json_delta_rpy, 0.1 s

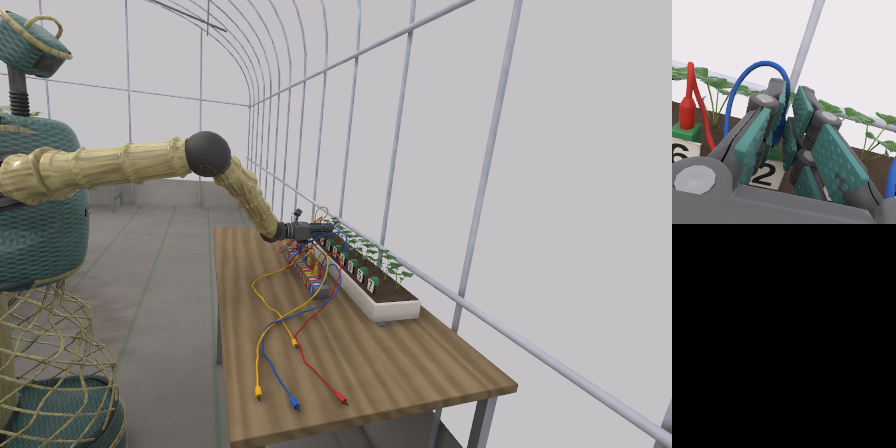R 1023 -109 155, 100 -5 2, -5 -100 0, 10. Base. Camera 486 -1358 498, 40 89 -23, 92 -39 10

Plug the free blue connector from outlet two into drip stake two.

{"arm": {"position": {"x": -0.1, "y": 0.2, "z": -4.0}, "grip": 0.00}}
